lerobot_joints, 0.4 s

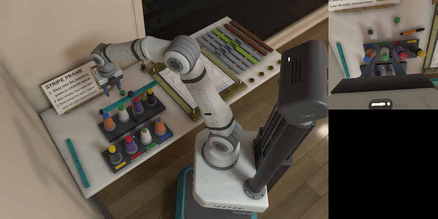R joints 22 24 94 0 62 27, 560 -202 1023, -1 1 -100, -75 -66 0, 50. Torso joints 469. Base. Camera 213 562 1998, 9 -57 -82, -99 -10 -4
{"j1.pos": 22.1, "j2.pos": 24.1, "j3.pos": 94.2, "j4.pos": 0.2, "j5.pos": 62.2, "j6.pos": 26.9, "grip.pos": 45, "t1.pos": 468.6, "forward.pos": 0.0, "left.pos": 0.0, "turn_left.pos": 0.0}

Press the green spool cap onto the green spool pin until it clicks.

{"j1.pos": 27.4, "j2.pos": 33.1, "j3.pos": 91.5, "j4.pos": -0.1, "j5.pos": 55.6, "j6.pos": 21.6, "grip.pos": 45, "t1.pos": 468.6, "forward.pos": 0.0, "left.pos": 0.0, "turn_left.pos": 0.0}
